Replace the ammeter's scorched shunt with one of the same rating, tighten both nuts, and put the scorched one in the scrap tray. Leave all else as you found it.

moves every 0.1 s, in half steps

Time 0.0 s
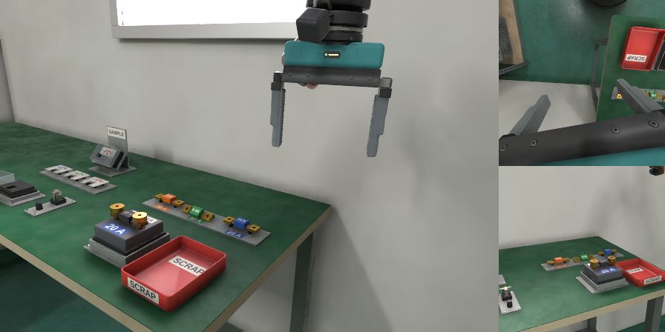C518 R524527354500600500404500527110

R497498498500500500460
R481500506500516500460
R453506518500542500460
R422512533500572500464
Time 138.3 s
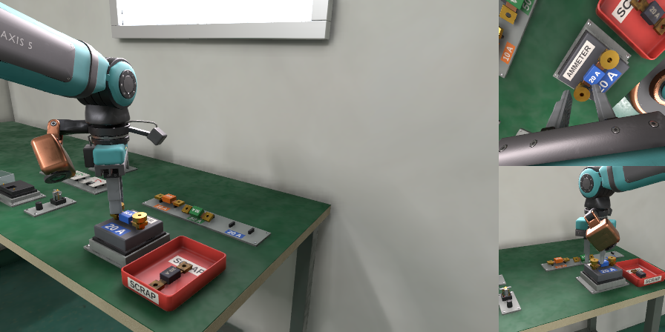C518 R438570395500600500538500407034

R500498497500370500500
R500498497500390500500
R500498497500428500500
R498498499500464500500
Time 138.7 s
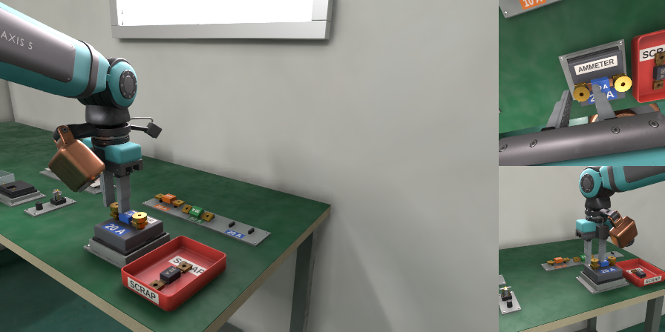C518 R438570395500600500585500447034

hold
hold
hold
R501496498500500500466
hold
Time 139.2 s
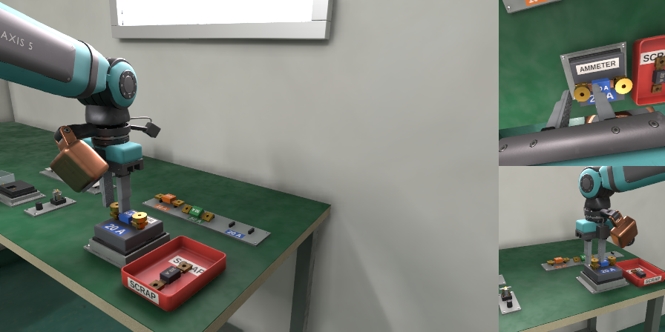C518 R438570395500600500586500449034

hold
hold
R500498497500526500500
R500498497500570500500
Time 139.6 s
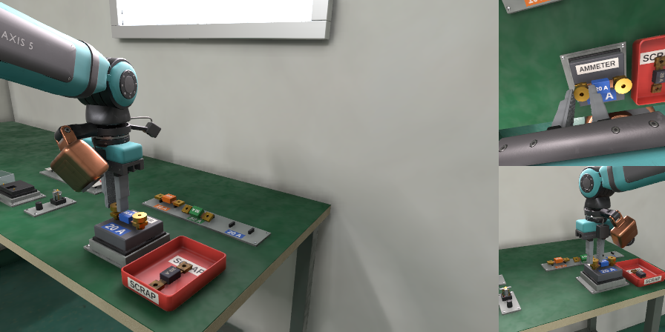C518 R438570395500600500584500446023

R500498497500608500500
R500498497500626500500
R500498497500632500500
R501498498500632500500
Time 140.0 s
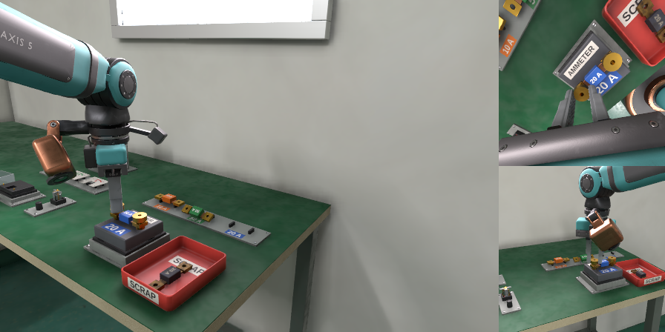C518 R438570395500600500527500404023

R501498498500632500500
R501498498500632500500
R500498497500632500500
R500498497500632500500
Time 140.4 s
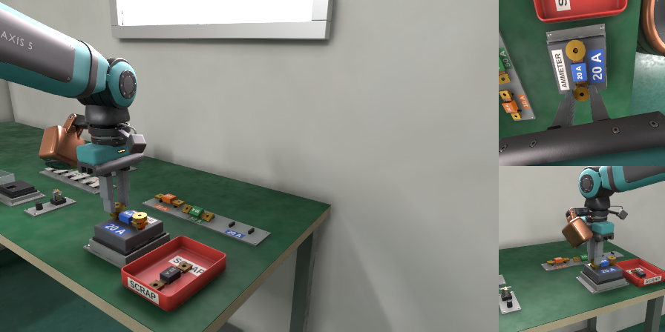C518 R438570395500600500446500416023

R500498497500632500500
R500498497500632500500
R500498497500632500500
R500498497500632500500
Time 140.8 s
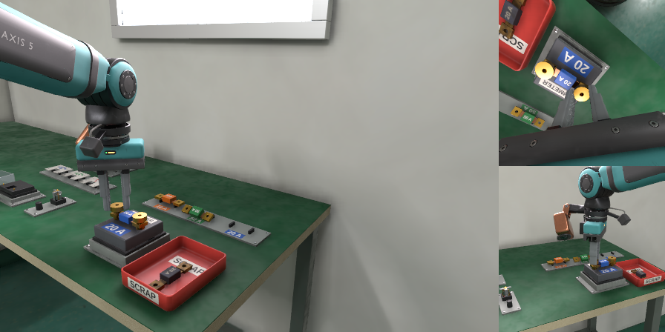C518 R438570395500600500401500484023

R500498497500632500500
R500498497500632500500
R500498497500632500500
R500498497500632500500
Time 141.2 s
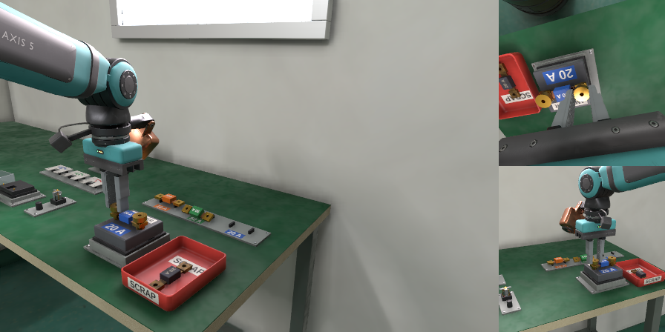C518 R438570395500600500416500554023

R500498497500632500500
R500498497500632500500
R500498497500632500500
R498498499500632500500
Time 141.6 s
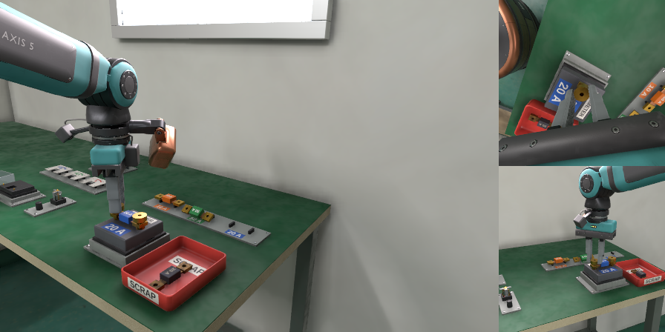C518 R438570395500600500483500599023

R498498499500630500500
R498498499500630500500
R498498499500632500500
R498498499500632500500
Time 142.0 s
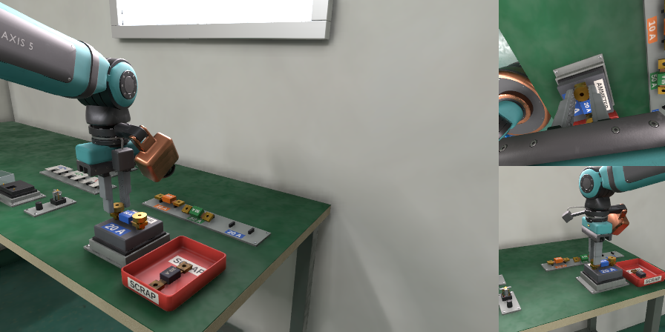C518 R438570395500600500561500579023

R498498499500612500500
R498498499500574500500
R498498499500536500500
hold
